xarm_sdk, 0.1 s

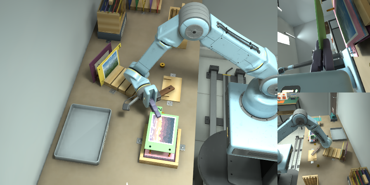R 473 197 888, -53 84 -12, 2 -13 -99, 2. Camera 474 866 1859, 7 -62 -78, -99 -14 3
arm.set_servo_cartesian([472.9, 197.0, 888.5, -96.8, 3.1, 32.1])
arm.set_gripper_position(21)

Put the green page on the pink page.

arm.set_servo_cartesian([471.3, 201.1, 880.3, -95.9, 3.7, 32.3])
arm.set_gripper_position(0)
